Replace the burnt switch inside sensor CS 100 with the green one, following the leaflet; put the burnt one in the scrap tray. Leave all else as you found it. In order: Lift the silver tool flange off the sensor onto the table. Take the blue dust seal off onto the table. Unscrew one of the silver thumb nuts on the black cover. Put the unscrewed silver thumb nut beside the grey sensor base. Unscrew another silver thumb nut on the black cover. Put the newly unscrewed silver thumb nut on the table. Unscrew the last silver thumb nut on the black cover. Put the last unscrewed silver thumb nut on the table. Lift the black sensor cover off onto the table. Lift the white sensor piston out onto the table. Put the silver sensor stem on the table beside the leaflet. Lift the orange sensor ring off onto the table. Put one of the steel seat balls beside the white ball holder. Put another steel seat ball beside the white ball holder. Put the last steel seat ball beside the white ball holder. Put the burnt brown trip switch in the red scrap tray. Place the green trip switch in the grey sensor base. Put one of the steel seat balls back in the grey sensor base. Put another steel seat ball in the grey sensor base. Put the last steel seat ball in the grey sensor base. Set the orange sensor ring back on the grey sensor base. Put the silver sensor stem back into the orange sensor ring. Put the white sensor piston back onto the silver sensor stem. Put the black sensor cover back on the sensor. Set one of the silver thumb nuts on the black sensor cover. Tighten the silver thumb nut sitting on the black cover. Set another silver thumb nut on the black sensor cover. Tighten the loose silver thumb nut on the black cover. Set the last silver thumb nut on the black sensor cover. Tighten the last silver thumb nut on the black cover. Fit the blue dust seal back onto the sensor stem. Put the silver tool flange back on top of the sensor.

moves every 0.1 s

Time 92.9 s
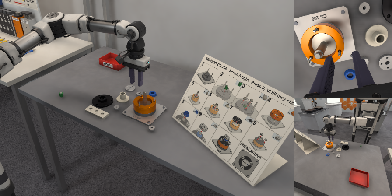C534 R486641485499600500416500554031e403586514

R526516477
R515528487
R506532495
R500525500
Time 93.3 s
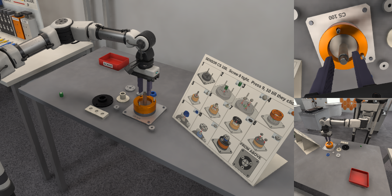C534 R495649477499600500416499554031e411591509

R500515501
R500507501
Re500498500
hold
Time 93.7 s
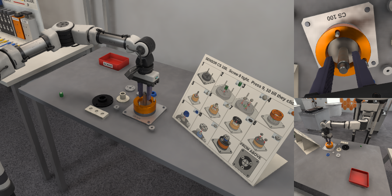C534 R495653477500600500416500554031e411593509

R500499500500500500469
hold
hold
hold
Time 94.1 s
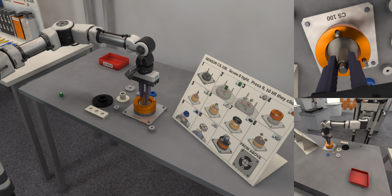C534 R495653477499600500416500554017e411592509

hold
hold
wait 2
R500497500
R500492500
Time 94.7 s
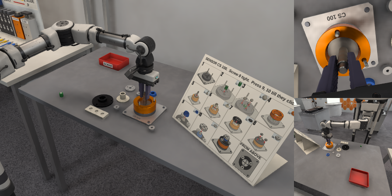C534 R495653477499600500416500554017e411592509

R500483500
R500474499
R501463498
R506459494e504479490
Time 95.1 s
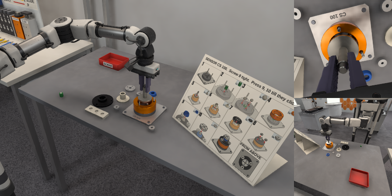C534 R496641476500600500416500554017e411589508

R518473481e518485478
R531493467e531497466
R539511459e537510459
R539519460e537514456
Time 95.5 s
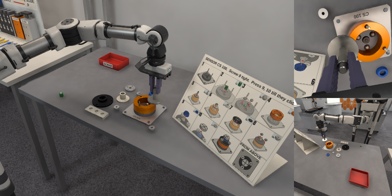C534 R506639466499600500416499554017e422586497

R536526463e531517457
R533531466e528519457
R523537477e519520470
R513539488
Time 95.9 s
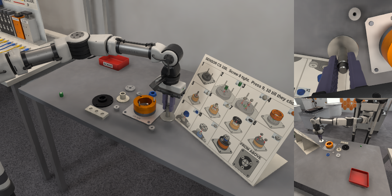C534 R519651453499600500416499555017e433594480

R504533498
R501523499
R500512500
R500506500
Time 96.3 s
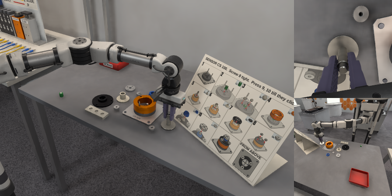C534 R520661452500600500416500554017e434600479

hold
hold
R499502500500500500514
hold
hold
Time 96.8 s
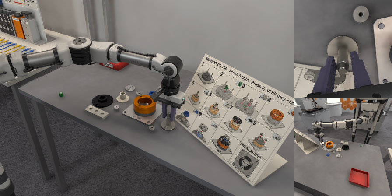C534 R520662452500600500416500554031e434600480

R500501500
hold
hold
R500492500500500500540
R500483500500500500540
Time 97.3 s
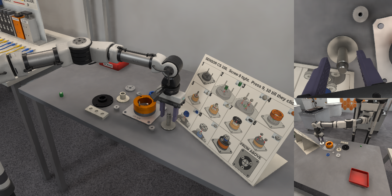C534 R520660452500600500416500554053e434600480

R500470500500500500540
R498464502500500500540e499480499
R489469511500500500539
R479481522
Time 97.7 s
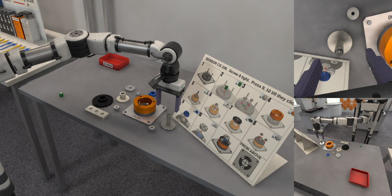C534 R517648454500600500416500555080e432593481

R471493530
R470500532e473495541
R470505531e472497538
R470509531e472499535
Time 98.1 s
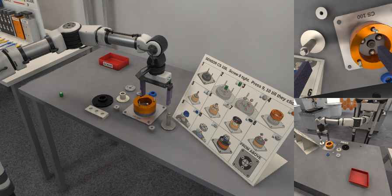C534 R505648467500600500416500554110e422591497

R470513530e471503533
R473517528
R481525519
R491531510
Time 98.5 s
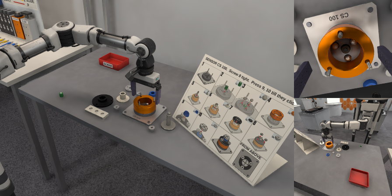C534 R496654476500600500416500554110e412593509

R497527504
R499517501
R500507500
hold
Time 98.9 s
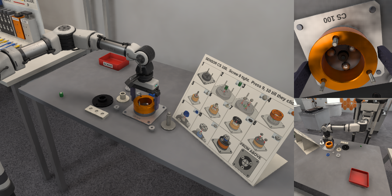C534 R495662477500600500416500554110e411598510

hold
R500500500500500500460
R500500500500500500460
R500500500500500500460
hold
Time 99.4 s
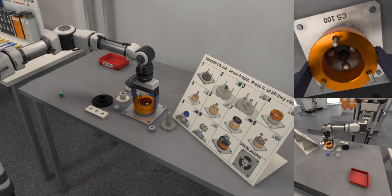C534 R495662477500600500416500554099e411598510

R500500500500500500460
R500500500500500500490
R500500500500500500490
R500500500500500500490
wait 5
R500497500e499495500
R500492500
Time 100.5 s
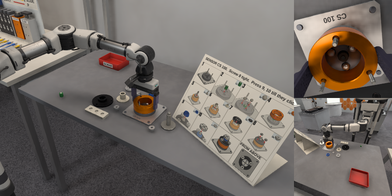C534 R495662477500600500416500554099e411597510

R500483500
R500474500
R500462500
R499454500e498477497
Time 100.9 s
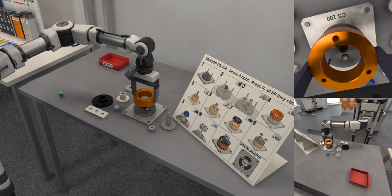C534 R495653477500600500416500554099e411593510

R497449503e496472497
R493452508e492474500
R482469522e480484512
R471488534e468494523
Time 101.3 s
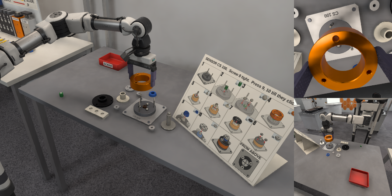C534 R490636482500600500416500554099e407584510

R463504542e459501529
R463509542e458504527
R464513541e459506524
R464515540e460506521
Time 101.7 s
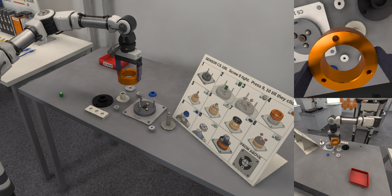C534 R476640499500600500416500554099e390585521

R464517540
R465518540
R466520539
R467523538e461512512
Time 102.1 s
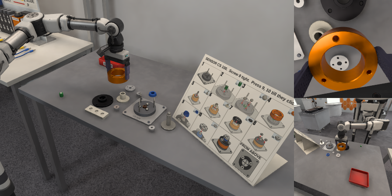C534 R463647513500600499416500554099e374590528

R468527537e465510509
R470530534
R476532527
R483533519
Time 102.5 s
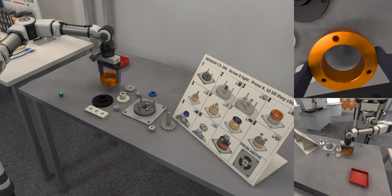C534 R451661527500600499416500554099e361596532

R492528509
R497520503e497509501
R500510500e501501500
R500504500
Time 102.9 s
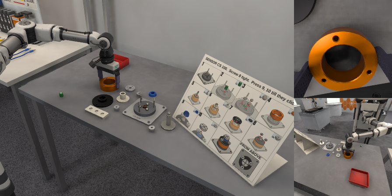C534 R449668529500600499416500555099e359600532

R500501500
hold
hold
R500499500
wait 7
R500500500500500500514
hold
hold
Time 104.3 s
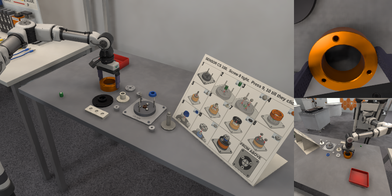C534 R449668529500600500416500554100e359600532

hold
hold
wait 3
R500494500
R500485500
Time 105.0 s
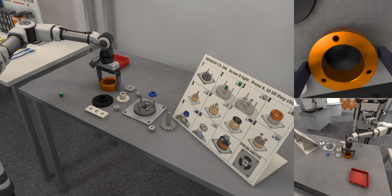C534 R449668529500600499416500555110e359600532

R502472498
R505464494500500500460
R515465485500500500460e514480496
R524472476500500500460
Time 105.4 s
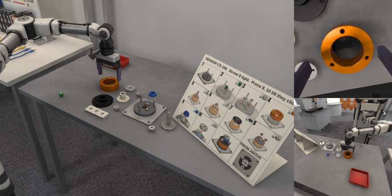C534 R452655526500600500416500554110e361594531

R531479469
R533484468500500500460
R534486467500500500460e538491489
R534487467500500500460e538490487
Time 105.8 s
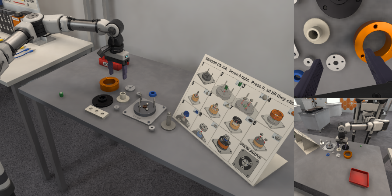C534 R465648514500600500416500554070e375590528

R534488467500500500460
R534490467500500499460
R534491466500500499465
R534493466e538496480
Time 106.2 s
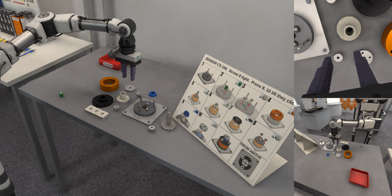C534 R478644501500600500416500554030e391588522

R535494466e539496477
R535496466e537498476
R534500466e536502475
R532508469e534505475
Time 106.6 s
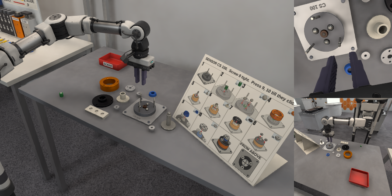C534 R491642489500600500416500554022e406587512

R522523479e523512484
R511538491e510518495
R502546499
R500544500
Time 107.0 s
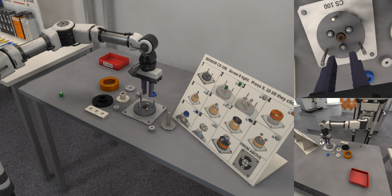C534 R498652481500600500416500554022e412594509

R500534500
R500523500
R500512500
R500506500
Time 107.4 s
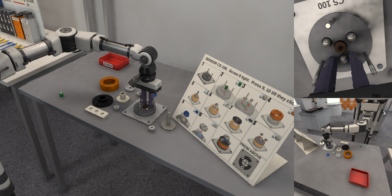C534 R498665481500600500416500554022e412600509

hold
hold
R500501500500500500487
hold
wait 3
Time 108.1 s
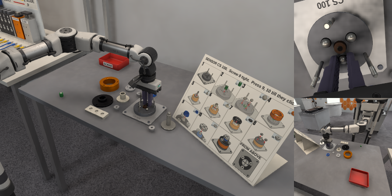C534 R498666481500600500416500554013e412600509

hold
hold
R500500500500500500496
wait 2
R500497500
R500493500
R500484500e500489499
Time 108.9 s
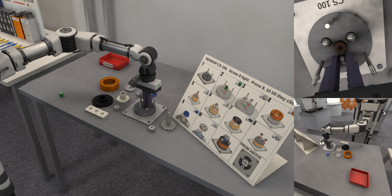C534 R498665481500600500416500554012e412600509

R500476500e499485499
R498465500e497482500
R492461500e493479503
R474469499e481481513
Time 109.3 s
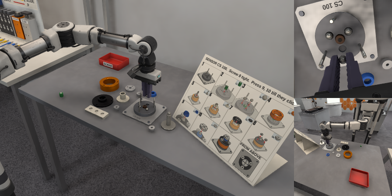C534 R497652481500600500416500554012e411593509

R456482497e467485523
R445495497e459492528
R443500497e457494526
R443505497e458497523
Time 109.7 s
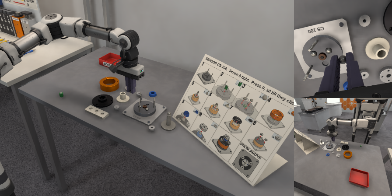C534 R481648480501600500416500554012e396588519

R443507497e457499521
R443508497e458500518
R443510497e458500515
R444513497e456502514
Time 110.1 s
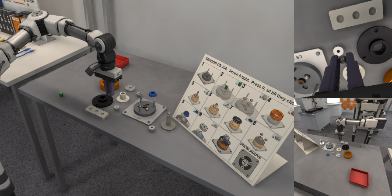C534 R455651479501600500416500554012e378587527

R446516497e458503511
R454519498
R465519498
R480516499
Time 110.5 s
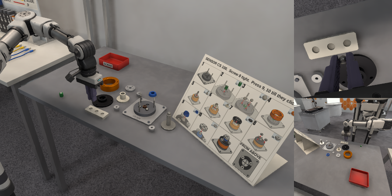C534 R436658478500600500416500554012e363589531

R492512499
R498507500
hold
R500500500
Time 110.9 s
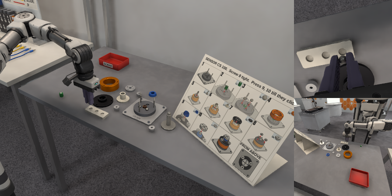C534 R434661477500600500416500554012e362591531

hold
hold
R501507500
R501515499
R501519499
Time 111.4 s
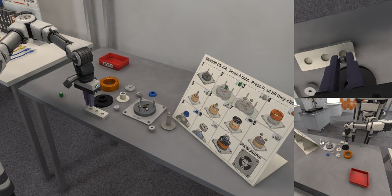C534 R435665477500600500416500554012e363593531

R501517500
R500512501
R500507500
hold
